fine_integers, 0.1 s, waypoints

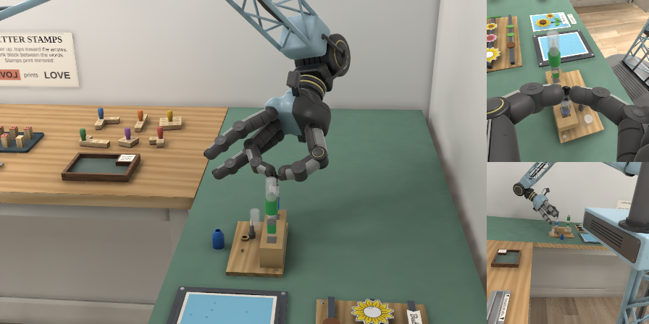R 695 153 127, -43 -76 -49, -87 49 1, 5, tips 0 -17 158, 30 110 167, 0 12 160, -30 113 167. Camera 572 -835 630, 7 90 -43, 100 -9 -3
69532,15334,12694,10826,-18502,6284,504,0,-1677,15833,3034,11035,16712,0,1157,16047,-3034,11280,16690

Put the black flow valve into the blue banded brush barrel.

69604,15473,12432,10825,-18504,6283,0,0,-1435,15720,3034,11002,16733,0,796,15916,-3034,11592,16471
